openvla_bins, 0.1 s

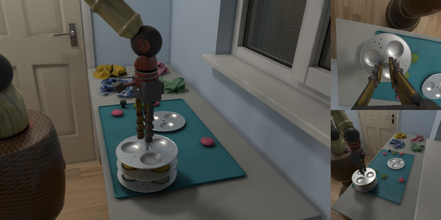R -56 73 872, -2 90 44, -48 -39 79, 19. Base. Camera 617, 3 -90 -43

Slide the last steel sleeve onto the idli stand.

128 132 130 128 128 128 21 128 128 128
